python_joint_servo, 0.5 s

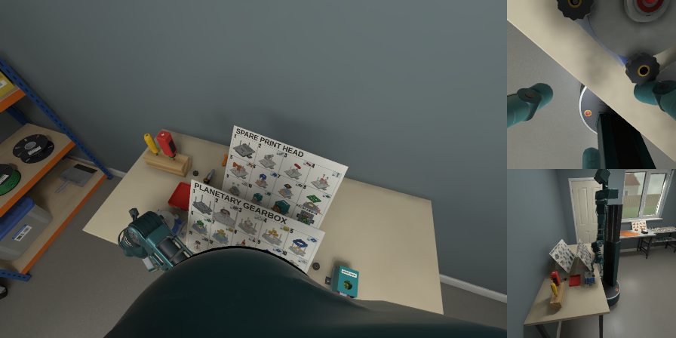R joints -35 6 103 22 -76 146, 369 254 97, 0 0 -100, -33 -94 0, 82, tips 0 -48 152, 45 26 153, -41 24 152. Torso joints 828. Base. Camera 99 -19 861, 55 -13 -82, -23 -97 0
arm.servo_j([-0.619, 0.097, 1.801, 0.391, -1.321, 2.545])
arm.gripper.move(0.082)
arm.move_thumb(0.000, -0.048, 0.152)
arm.move_index(0.045, 0.026, 0.153)
arm.move_middle(-0.041, 0.024, 0.152)
torso.move(0.828)
base.move(0.000, 0.000, 0.000)

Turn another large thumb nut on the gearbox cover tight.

arm.servo_j([-0.615, 0.212, 1.652, 0.398, -1.287, 2.525])
arm.gripper.move(0.080)
arm.move_index(0.041, 0.024, 0.152)
arm.move_middle(-0.042, 0.024, 0.152)
